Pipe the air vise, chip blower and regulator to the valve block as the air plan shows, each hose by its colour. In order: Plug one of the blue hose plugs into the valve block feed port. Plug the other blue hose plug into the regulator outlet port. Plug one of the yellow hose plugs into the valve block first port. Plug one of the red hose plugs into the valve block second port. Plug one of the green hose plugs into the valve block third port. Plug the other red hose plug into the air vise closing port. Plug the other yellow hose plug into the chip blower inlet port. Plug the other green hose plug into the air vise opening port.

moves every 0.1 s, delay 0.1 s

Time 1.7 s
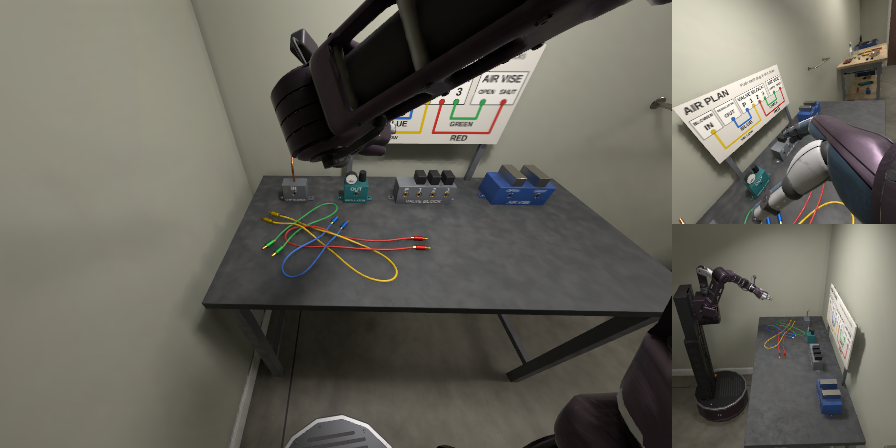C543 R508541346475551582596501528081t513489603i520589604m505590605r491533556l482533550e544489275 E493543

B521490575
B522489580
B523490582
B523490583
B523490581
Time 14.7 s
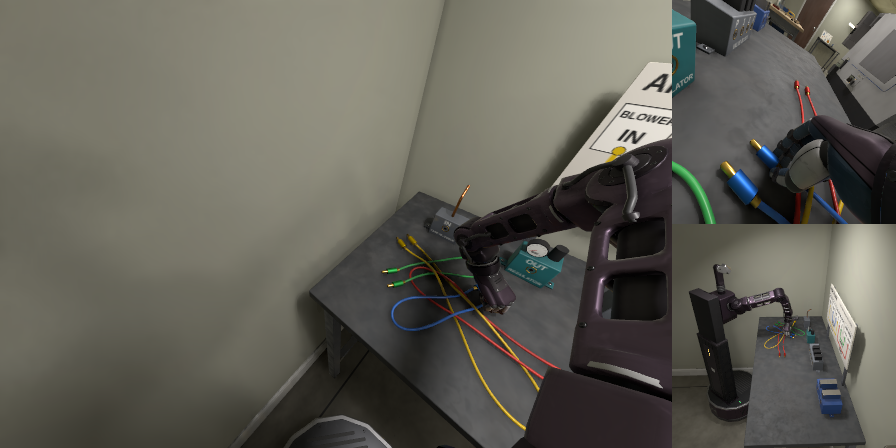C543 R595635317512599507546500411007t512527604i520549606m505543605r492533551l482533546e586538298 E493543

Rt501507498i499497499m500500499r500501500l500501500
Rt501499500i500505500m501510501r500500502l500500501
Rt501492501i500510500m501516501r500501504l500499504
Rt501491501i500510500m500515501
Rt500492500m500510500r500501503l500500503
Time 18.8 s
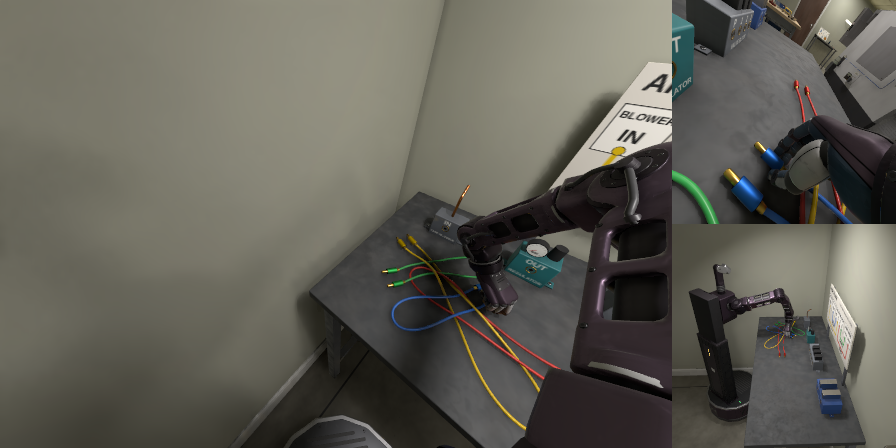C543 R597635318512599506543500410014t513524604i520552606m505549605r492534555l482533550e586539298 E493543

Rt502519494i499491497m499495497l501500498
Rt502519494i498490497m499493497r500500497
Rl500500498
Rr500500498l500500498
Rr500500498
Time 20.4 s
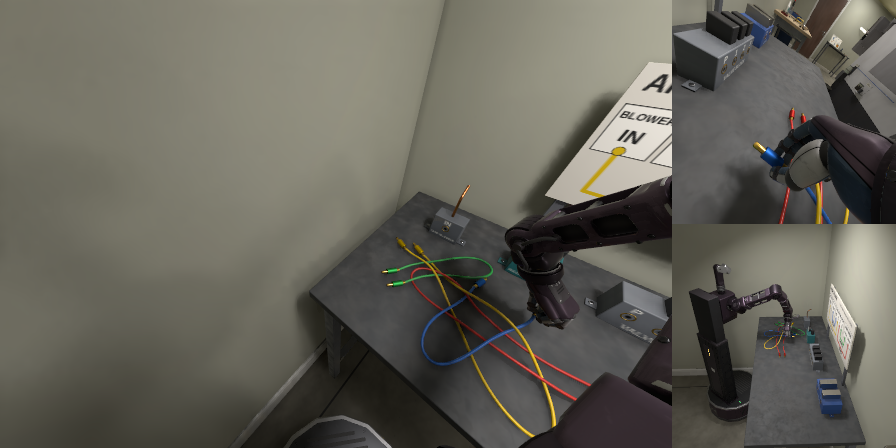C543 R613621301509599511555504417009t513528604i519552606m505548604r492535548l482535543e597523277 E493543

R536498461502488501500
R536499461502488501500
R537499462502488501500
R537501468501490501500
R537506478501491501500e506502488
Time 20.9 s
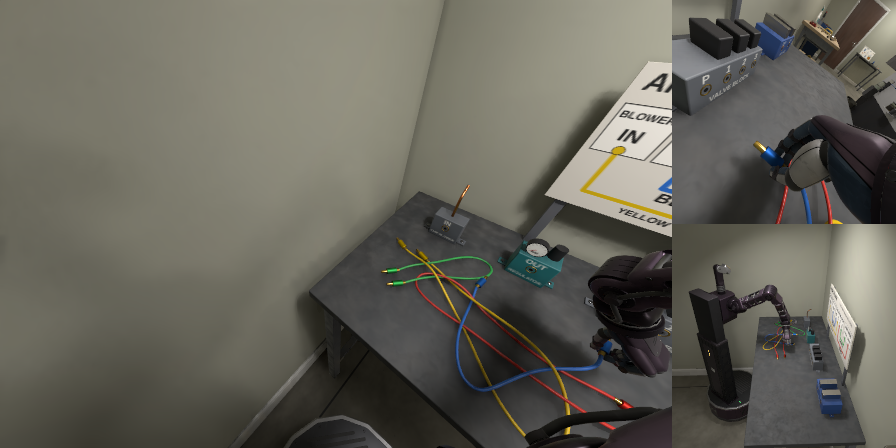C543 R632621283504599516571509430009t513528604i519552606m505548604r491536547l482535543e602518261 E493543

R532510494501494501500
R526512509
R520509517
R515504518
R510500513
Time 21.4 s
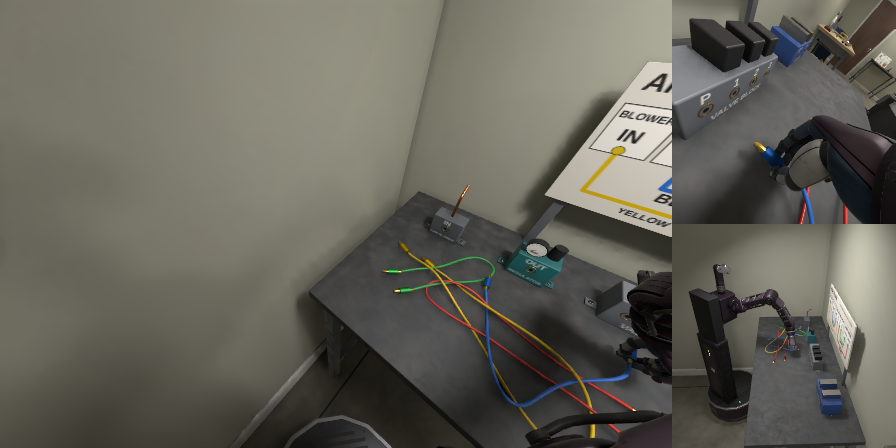C543 R645626286501599517574510434009t513528604i519552606m505548604r491536547l482535543e606525260 E493543

hold
hold
hold
hold
hold
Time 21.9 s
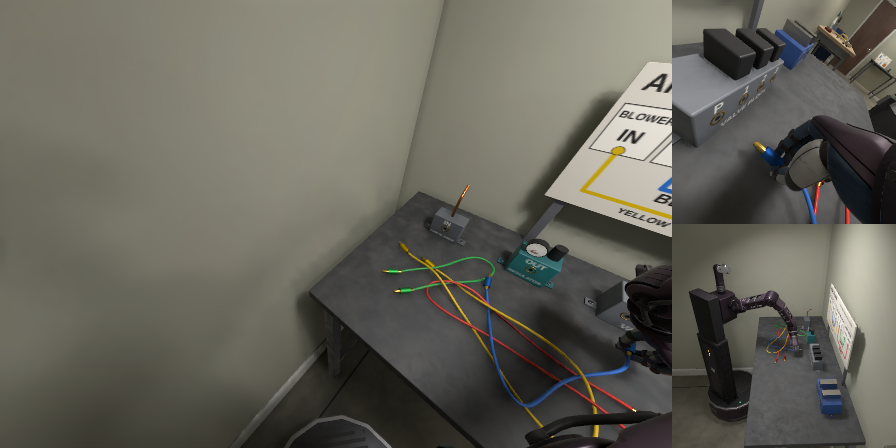C543 R646626287502599517574510434009t513528604i519552606m505548604r491536547l482535543e606526261 E493543

hold
hold
R506500507499498501500
R513500514498496502500
R518500519497495502500
R517500518498495502500
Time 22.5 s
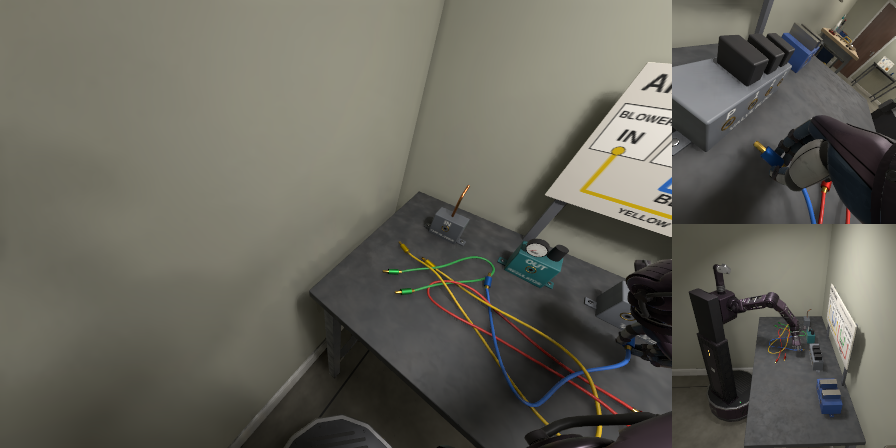C543 R651626293498599514577510438009t513528604i519552606m505548604r491536547l482535543e608531261 E493543

R513499514499497501500
R508499509499498500500
R504499506
R503499505
R503499504
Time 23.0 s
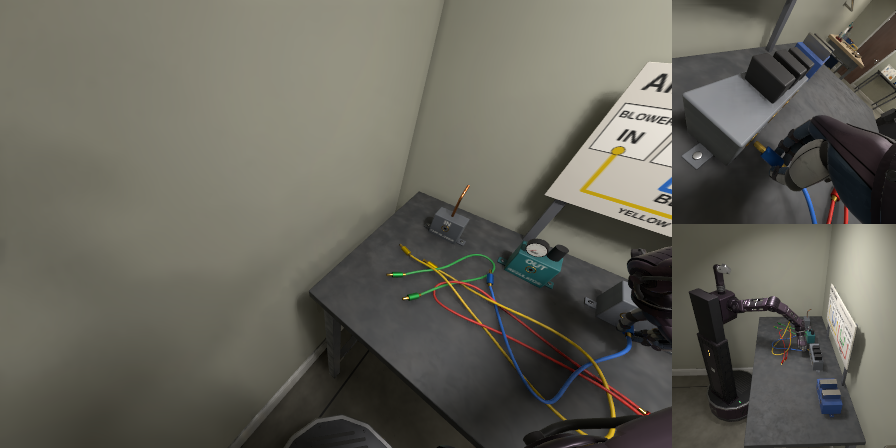C543 R655626297497599513579510439009t513528604i519552606m505548604r491536547l482535543e610536262 E493543

R503499504
hold
R500499501
hold
hold
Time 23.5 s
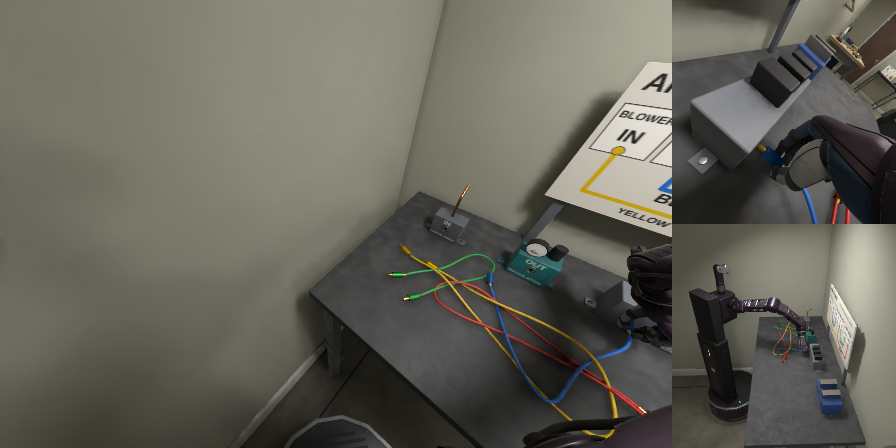C543 R656626298497599513579510439009t513528604i519552606m505548604r491536547l482535543e610537262 E493543

hold
R500499501t502520493i499488496m500493497r500501500
R501499503t502520492
R502499504m500492497
R503499505t502521492i498487496
R504499507
R504499507
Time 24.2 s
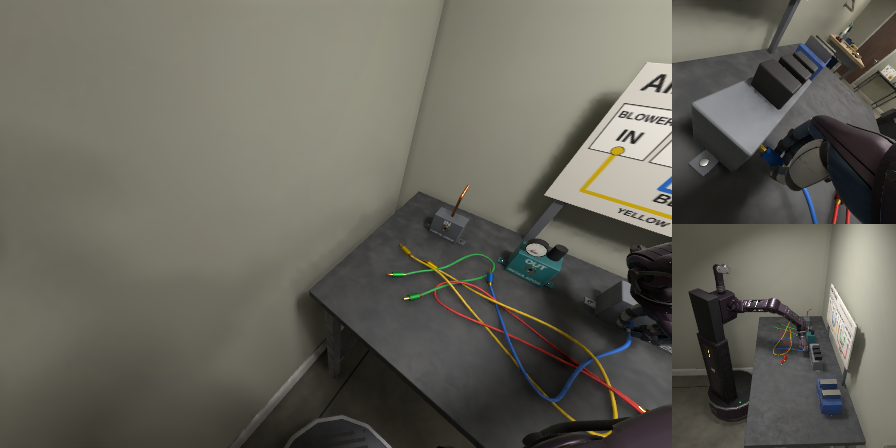C543 R658626300497599512579510439009t513528604i521552606m505548605r491536547l482535543e611539263 E493543

Ri497486495m499491495
hold
hold
hold
hold
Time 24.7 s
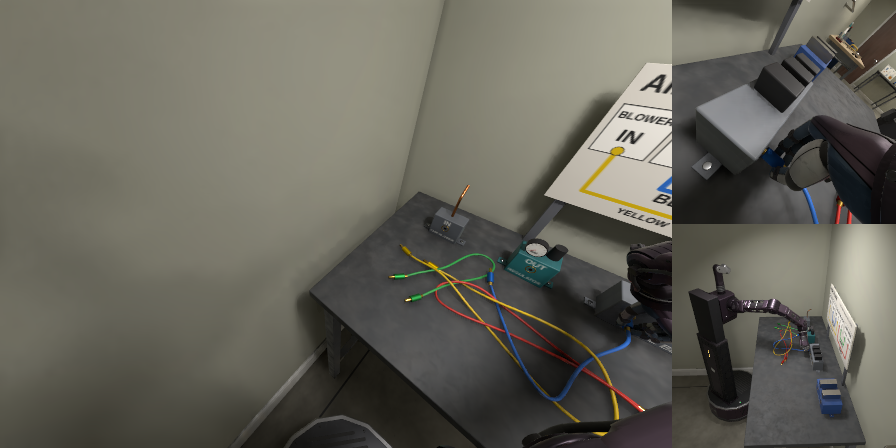C543 R658626300497599512579510439009t512528604i519551606m504547604r491536547l482535543e611540263 E493543

hold
R501499506t505531485i498482492m500487493
R502499509t506538478i497478490m500483490
R504499510t506538477i496477489
R504499511t507538477
R505499512
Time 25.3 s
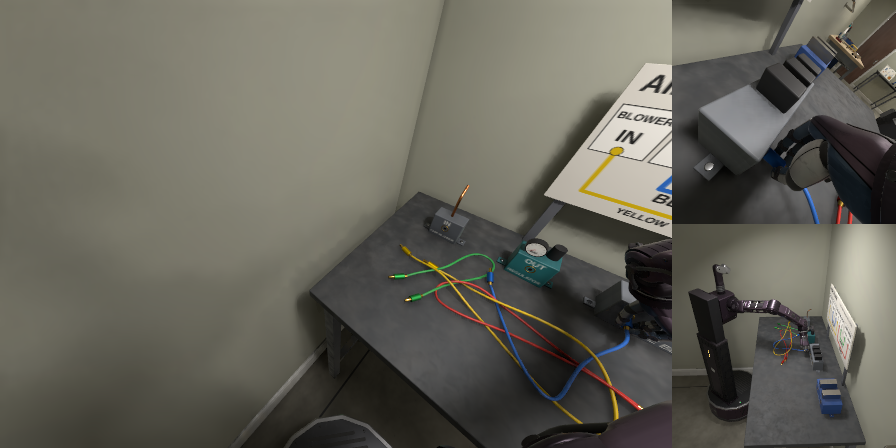C543 R659626302497599512578510439008t511529604i519551606m503547605r491536547l482535543e612542264 E493543

R505499512
R505499512
hold
hold
hold
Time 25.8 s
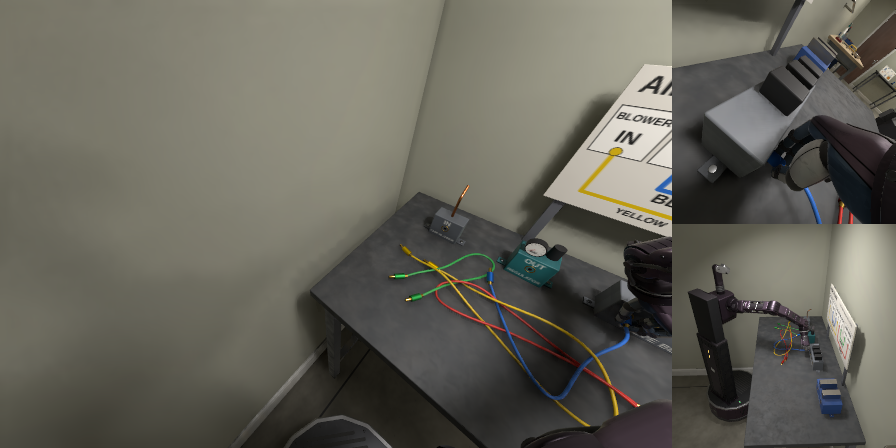C543 R660626303497599512578510438008t511529604i519552606m503548605r491536547l482535543e612544265 E493543

R502500505t507536479i497477490
R501500501t506533482i497479491m501484491
R499500499t506531484i497480491m501485492
R497499498t505530486i497481492m501486493
R496499498t504529487i494482493m501487494
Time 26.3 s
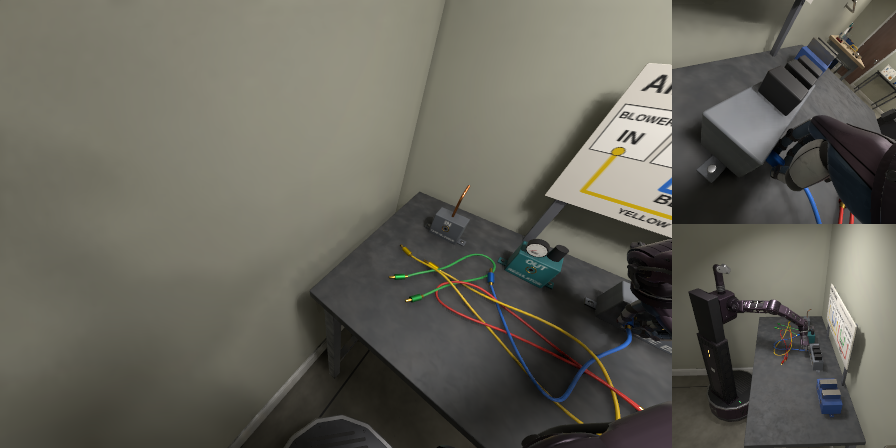C543 R659626300497599513578510439008t513528604i525551606m502546604r491536547l482535543e611541262 E493543

R496499498t503529487i493483494m503488494
R495500497t503521492i497489496m504493496r500500501l500500501
Rt501504498i499500498m503504499r500499503l500499503
R497500498t498492500i499507499m500512500r500498507l501498506
R496498496500500500500t497489500i500508499m500513500r500499504l501499504
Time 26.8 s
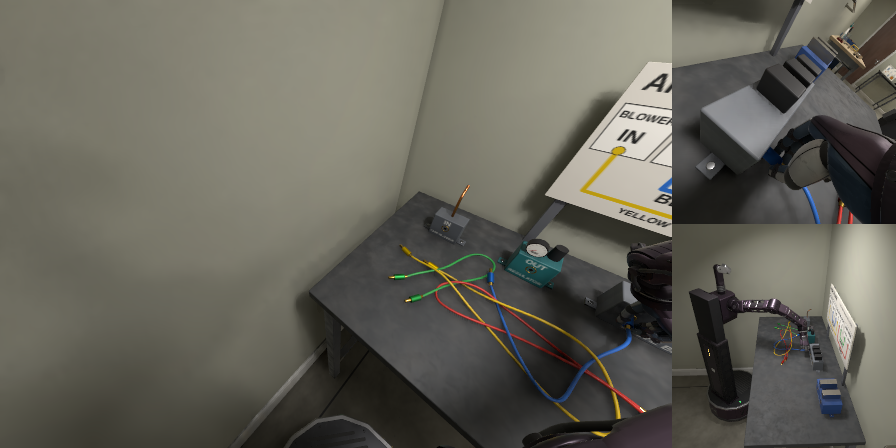C543 R658626300497599513579510439012t515527604i520554605m505551604r491535550l482534545e611539262 E493543

R493489493501500499500t497488500i499508499m500511501
R491481491503500498500t499494500i499504500m500504501r500500502l500500501
R488480487507501495500t500499500i499501500
R486484484511502491500l500500501
R485487482514503489500i500499500l500500501
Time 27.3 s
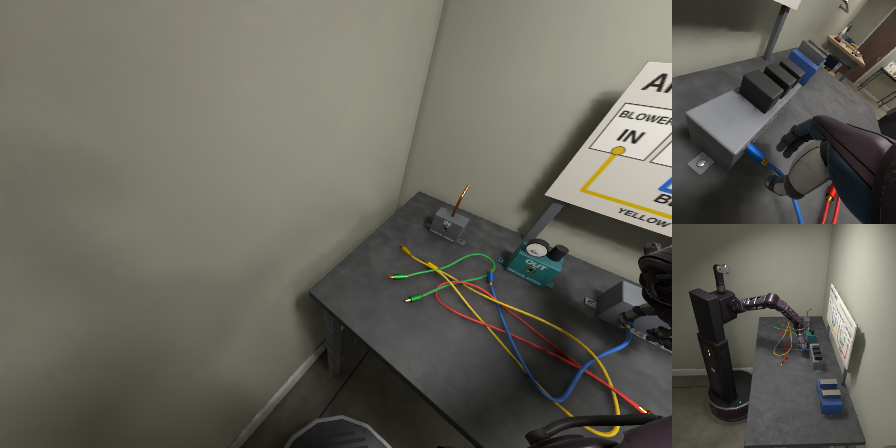C543 R654619295505597522579510439030t512518604i520561605m506560606r491535554l482533548e607526260 E493543

R484488482515503489500r500499501l500500501
R484490483515503489500
R485491485514503490500
R489493488511503492500l501500501
R492495492508502494500
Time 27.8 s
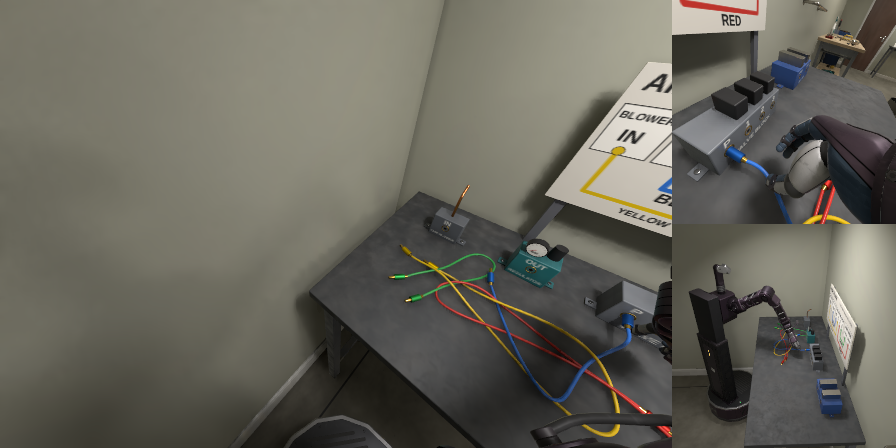C543 R647614288523587544578511438029t513518604i520560605m506560606r491534555l482533549e603517253 E493543

R495497497
hold
hold
hold
hold
R494499494501500500500
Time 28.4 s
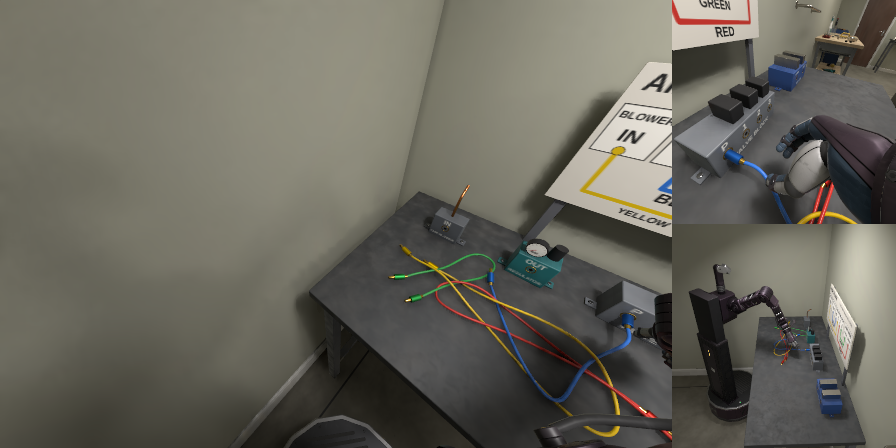C543 R646613287526585547578511438029t513518604i520560605m506560606r491534555l482533550e604517251 E493543

R487500487
R480500479
R476500475
R475499473
R476499475
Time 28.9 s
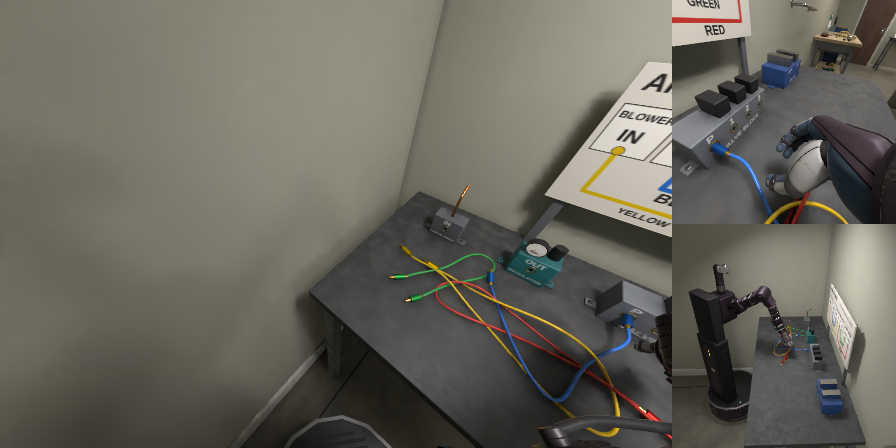C543 R638613278526584548578511438029t513518604i520560605m506560606r491534555l482533550e603514244 E493543

R480500480
R486500486
R492500493
R496500497
hold
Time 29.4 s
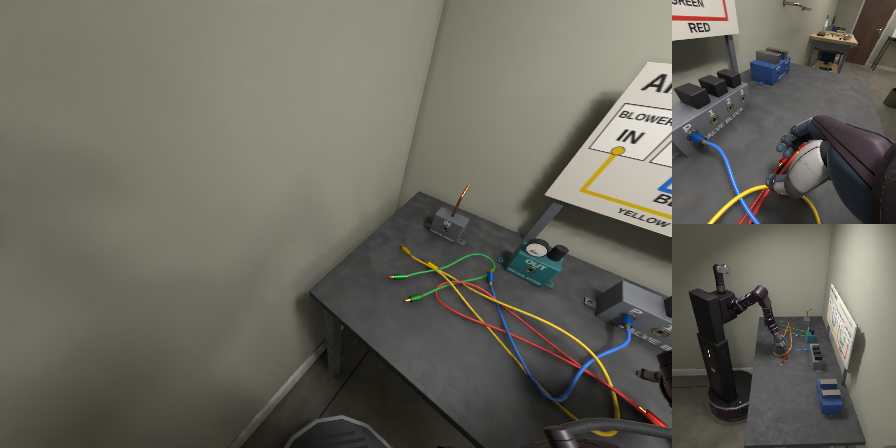C543 R631613271526584548578511438029t513518604i520560605m506560606r491534555l482533550e602513241 E493543

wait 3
R499500501
hold
R499500501
hold
hold
B503502505
B511507518
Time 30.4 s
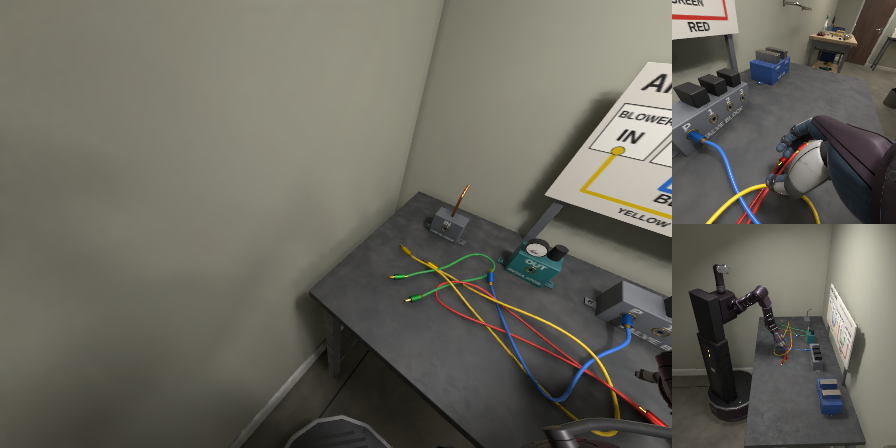C543 R631613271526584548578511438029t513519604i520560605m506560606r491534555l482533550e602513242 E493543

R498499502 B522515536
R497499505499500499500 B531522552
R496499505 B537527562
B538527564
B535525560
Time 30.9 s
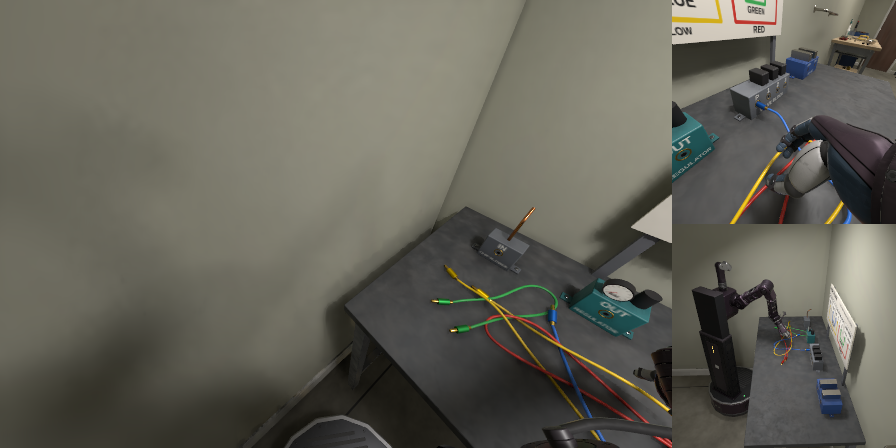C543 R631613270526584547578510438029t513519604i520560605m506560606r491534555l482533550e604513237 E493543

B528520548
B517512529
hold
hold
hold
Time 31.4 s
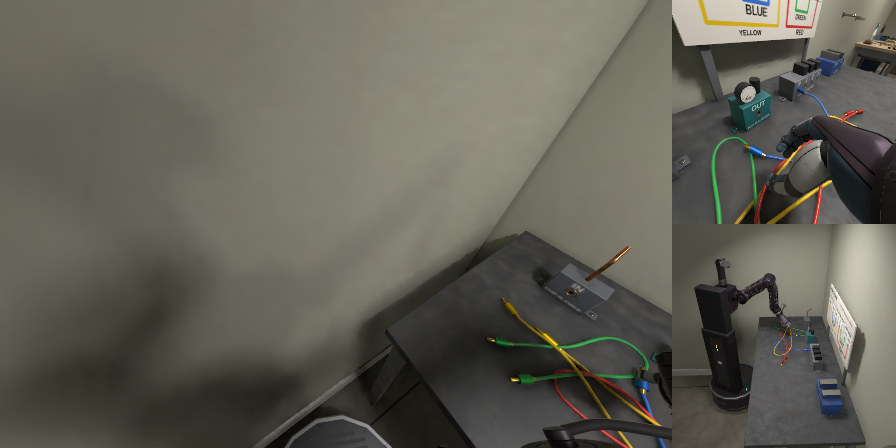C543 R632613270526584547578511438029t513519604i520560605m506560606r491534555l482533550e603513241 E493543

hold
hold
hold
hold
hold
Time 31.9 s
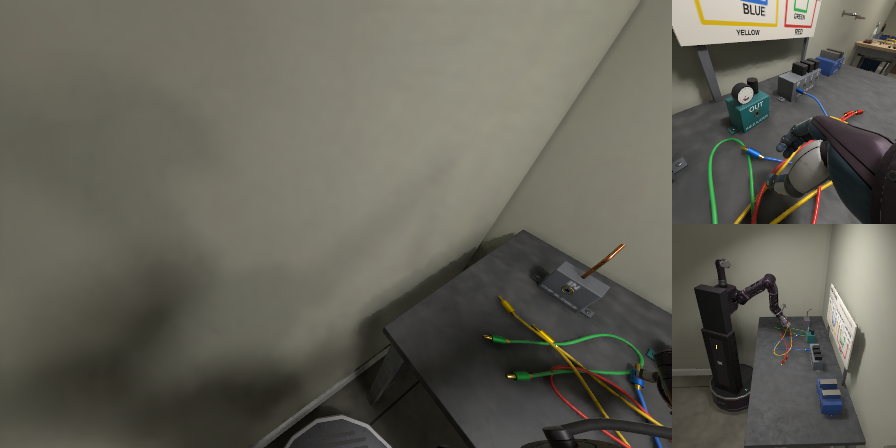C543 R631613271526584547578511438029t513519604i520560605m506560606r491534555l482533550e602513241 E493543

E495500
E477502
E448504
E413506
E383508
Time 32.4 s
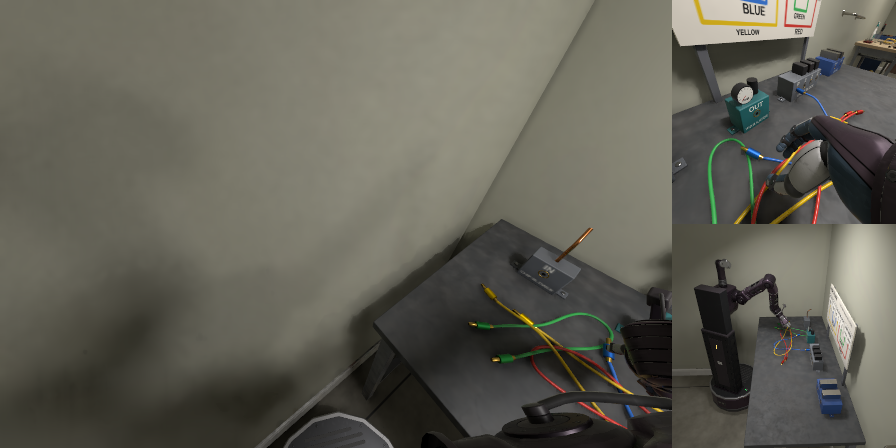C544 R623613292518584551587511452029t513519604i520560605m506560606r491534555l482533550e599513258 E484544

E361510
E351511
E355511
E372509
E400507
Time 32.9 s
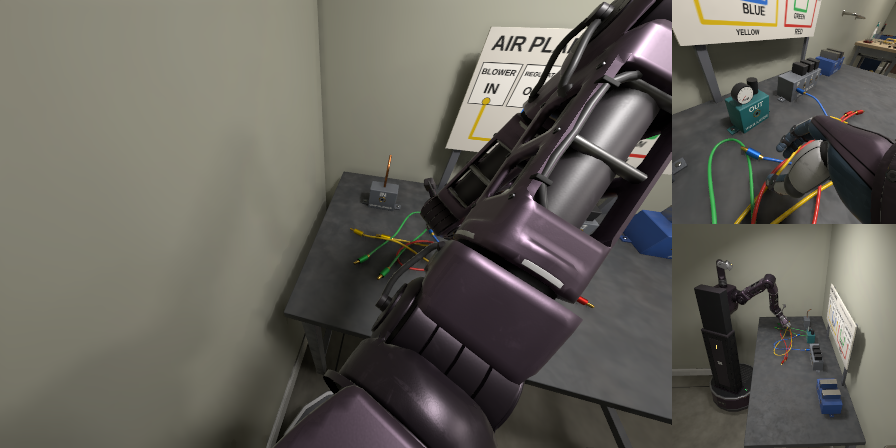C547 R543612360477584549596511527029t513519604i520560605m506560606r491534555l482533550e550512320 E438547

E436504
hold
hold
hold
hold
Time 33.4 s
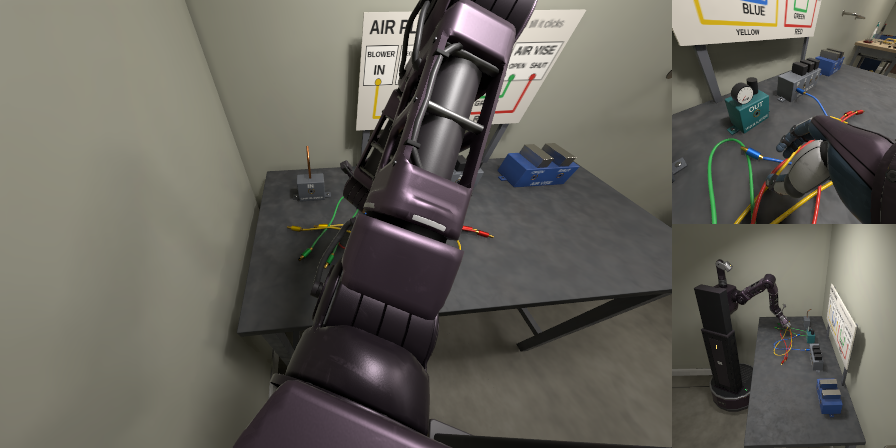C548 R521611366469584544590511543029t513519604i520560605m506560606r491534555l482533550e534512327 E429548

hold
hold
R502506506499501497500
R504513514499501495500
R506519522498502493500
R507521524497503492500
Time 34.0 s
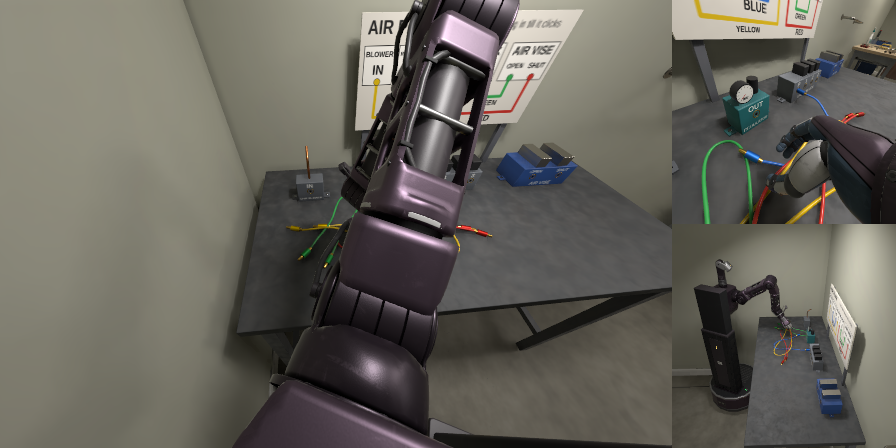C548 R523616371475587543591506541029t513519604i520560605m506560606r491534555l482533550e532516331 E429548

R507519521497503492500
R505514515498502494500
R503507508
R501502502
R500499500501500499500
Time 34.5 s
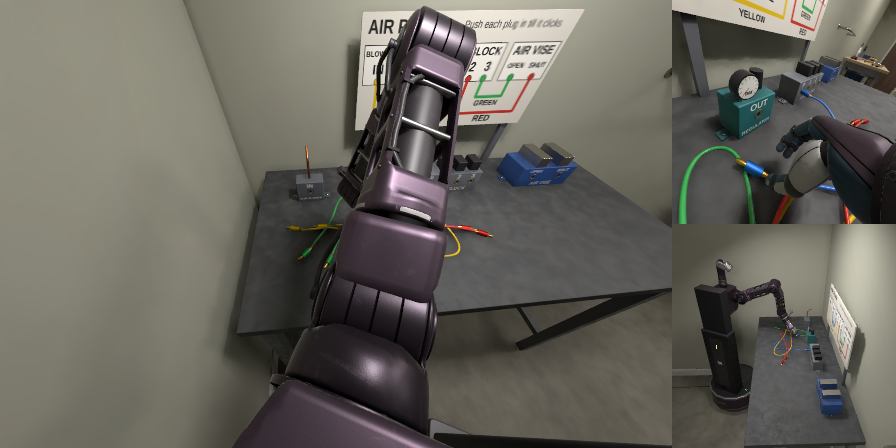C548 R525623378483590541592500538029t513519604i520560605m506560606r491534555l482533550e530523335 E429548

R499499499
hold
hold
R499503502496499499500
R498506505493498497500
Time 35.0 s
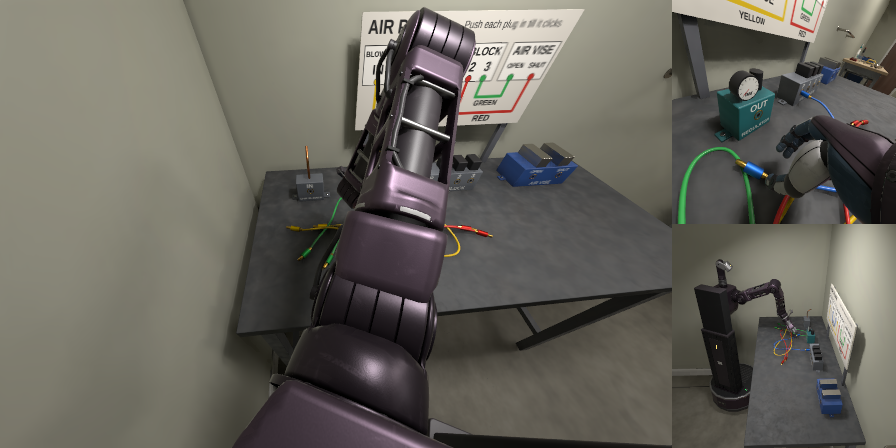C548 R525623378484590540592499539029t513519604i520560605m506560606r491534555l482533550e529523336 E429548

R497510507490497495500
R496512508488496495500
R497512506489497496500
R497511504493498497500
R498512501496499498500
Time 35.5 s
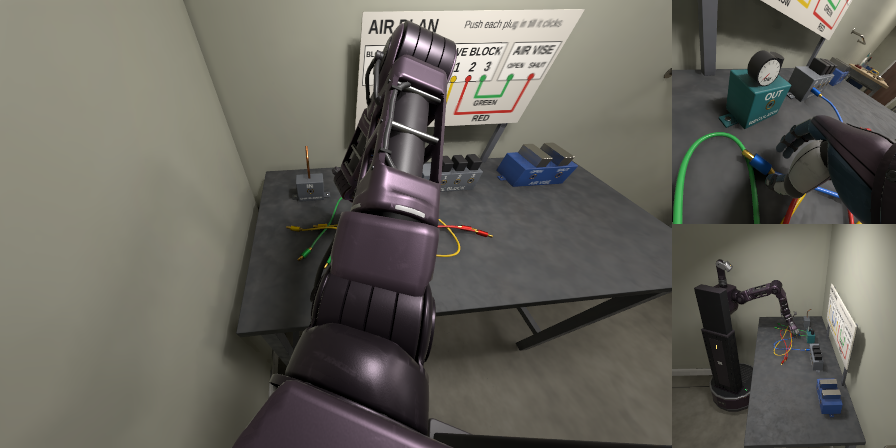C548 R524630381490597522590500544029t513519604i520560605m506560606r491534555l482533550e526527338 E429548

R499512501
R498510503
R497506506
hold
R498501501
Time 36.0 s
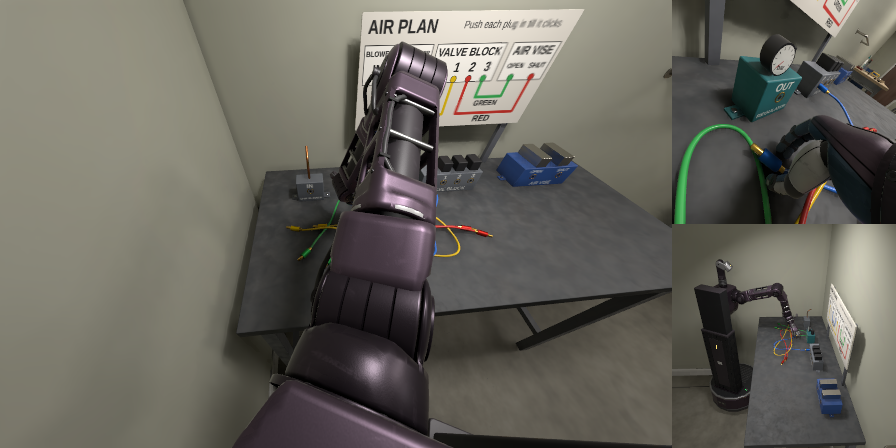C548 R524633383490597521590499544029t513519604i520560605m506559605r491534555l482533550e526531340 E429548

hold
Rt500505500i500496500m500495500
hold
Ri500496500
Rt500504500i500495500m500496500
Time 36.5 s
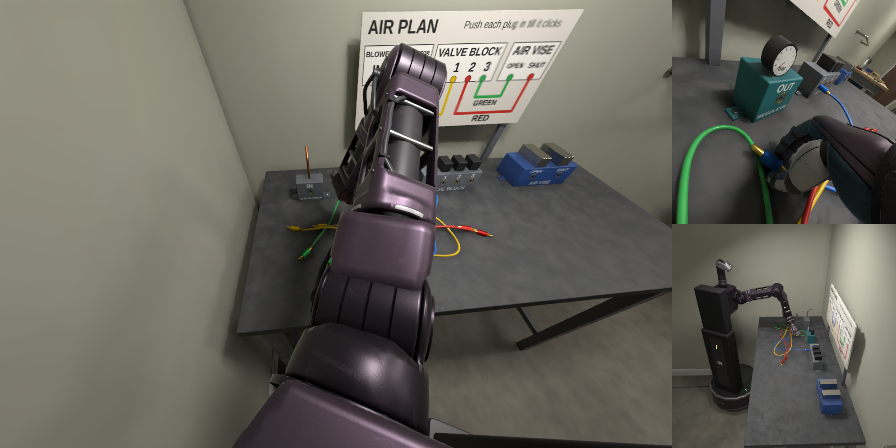C548 R524633383491597521590499544020t513523604i520557605m506555605r491534555l482533550e526532340 E429548

Rt500504500m500496500
Ri500495500m500496500
Rt500504500i500495500m500496501
Rt500504500i500495500m500496501
Rt500499500i500501500m500496501
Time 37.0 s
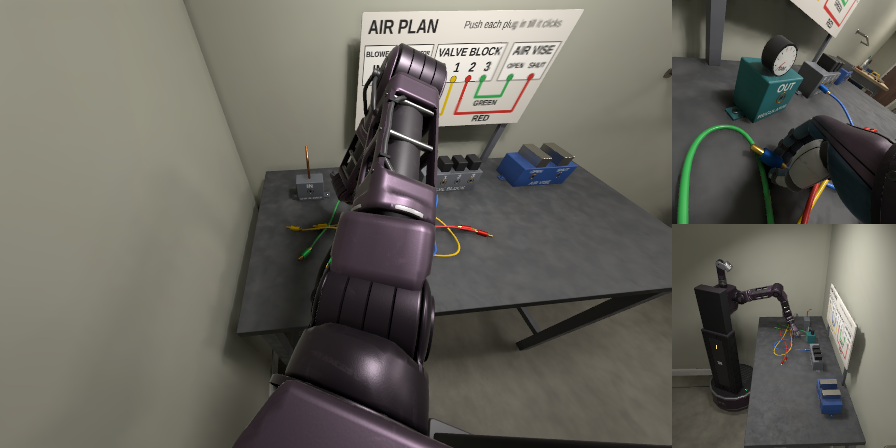C548 R524633383490597521590499544012t513526605i520551606m506550605r491534555l482533550e526532340 E429548

Rm499495500
Rt500505499i500497499m499499499
Rt501514496i499492498m499497498r500500499l500500499
Rt502520493i499489497m500495497r500500497l500500498
Rt502520493i498490497m500492497
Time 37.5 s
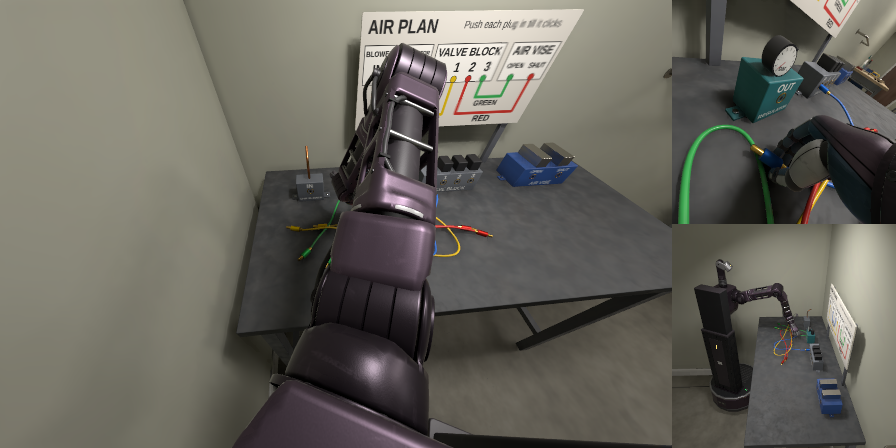C548 R524633383490597521590499544009t512528604i521550606m505548605r492534554l482533549e526532340 E429548

Rl501500498
Rr500500498l501500498
Ri498490496r500500498
Rr500500498l500500498
hold
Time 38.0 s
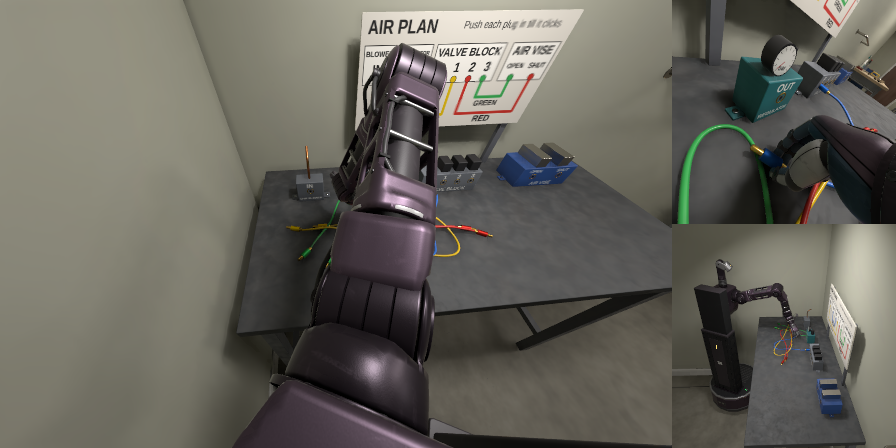C548 R524633383490597521590499544009t512527604i520550605m506548605r492534551l483533546e526532340 E429548

R499499499r500500498l500500498
R499490499
R500479498t502517494i498491497m499494497r500501498l500501498
R505468492500502500500t502514496i499493498m499495498e493469488
R511464484500505500500
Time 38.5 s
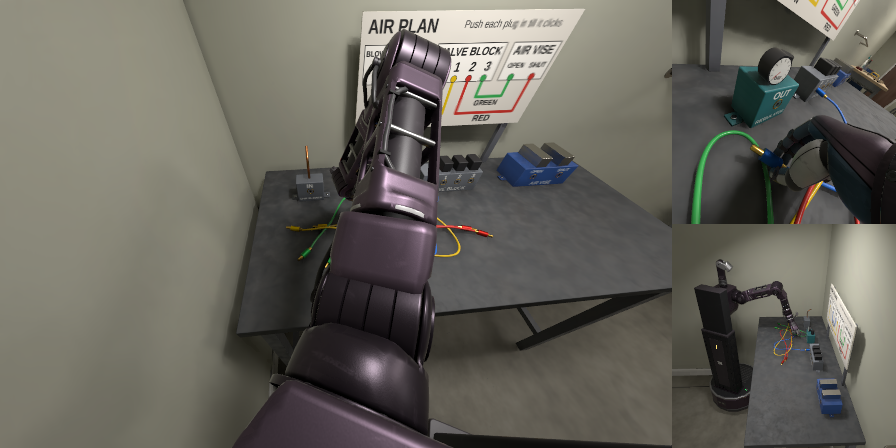C548 R524626382490597521590500543009t512527605i520550606m506548605r492534549l482534544e525524337 E429548

R517468477497510500500t502515495i499492497m499494497r500501499l500501499
R521477474494514500500t502517494i498490497m499493496
R521488475492515501500t502519493m499492496
R519497477490516501500t502520493i498489497m500491496r500501499
R517503479490516502500i498489496
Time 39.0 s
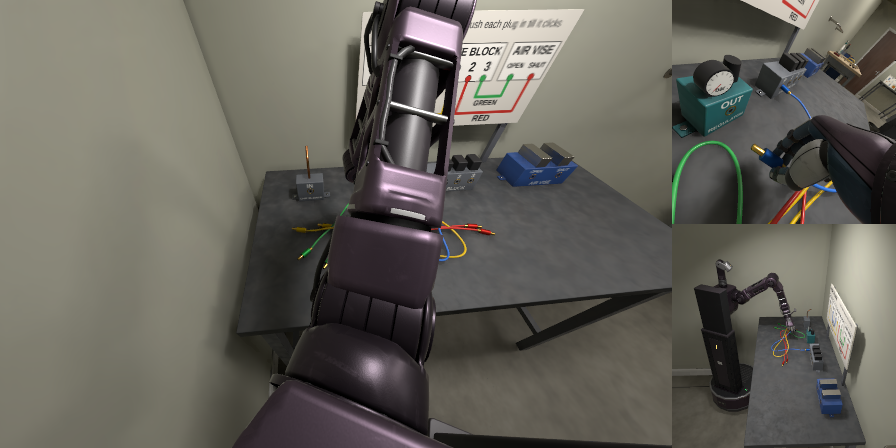C548 R534617370493599513598504522009t512528605i521550606m505549605r492535547l482535543e524513331 E429548

R516506483490515503500
R514509491492513503500t502515496i498492497m499493497
R511513501493511502500
R504514513496506501500t503515495
R499512522t503516495i498492497m499492497
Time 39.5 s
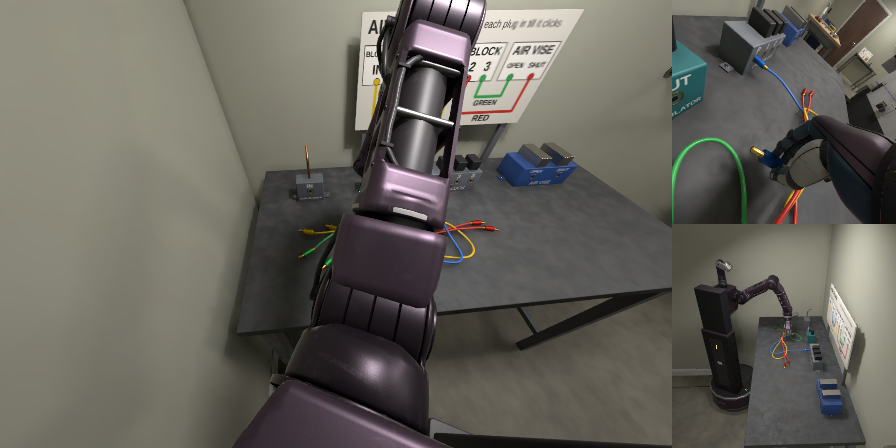C548 R540622368490599502600510500009t511527605i521549606m506549606r492536547l482535543e528518333 E429548

R497507524
R497503519500500500500
R498500511m499492496
hold
hold
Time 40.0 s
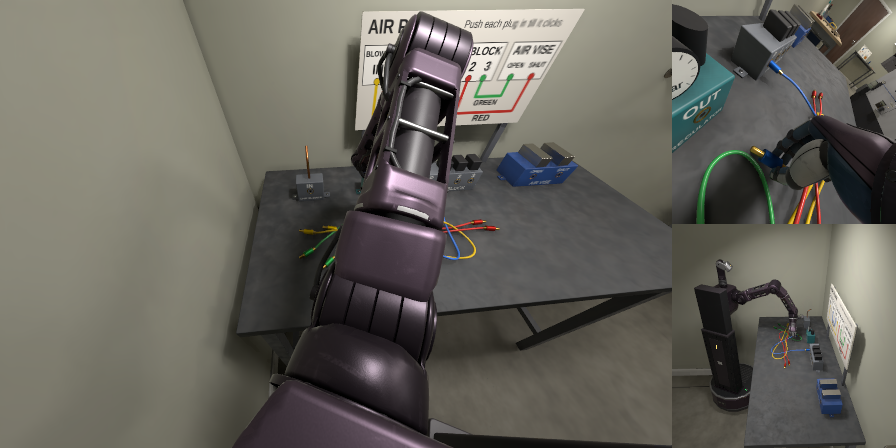C548 R539624376490599502599510500009t511527605i521549606m505549606r492536547l482535543e529524336 E429548

hold
hold
hold
hold
hold
R498499507500501500500
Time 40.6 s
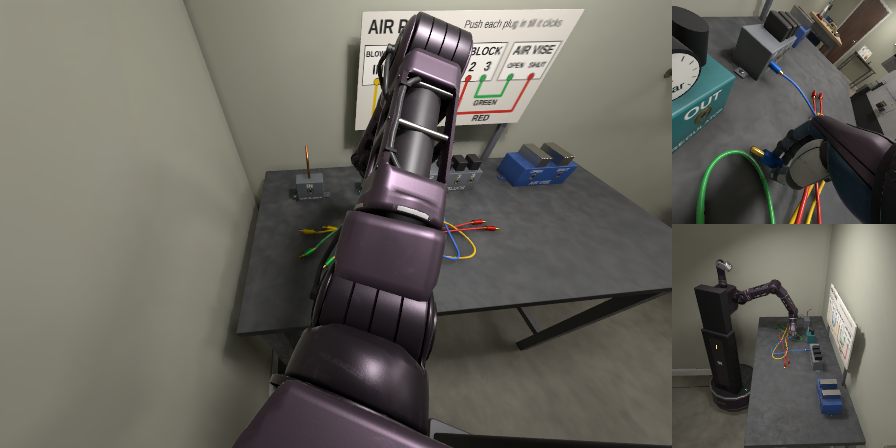C548 R539624376490599502599510500009t511527605i521549606m505549606r492536547l482535543e529524336 E429548

R497499516499502500500
R497500522499502500500
R497500523499502500500
R497499522499502500500
R498499519499502500500
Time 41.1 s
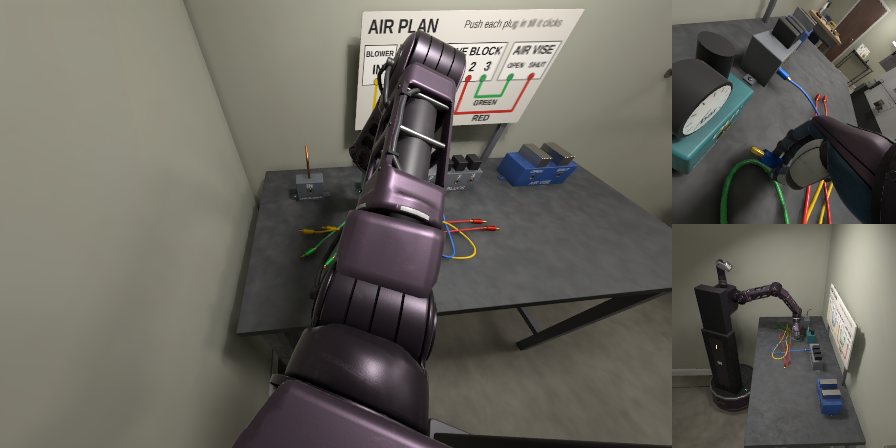C548 R538624386490599500599510497009t511527605i521549606m505549606r492536547l482535543e530531339 E429548

R498499513
R498499508
R499499505
R499499504
R499500504
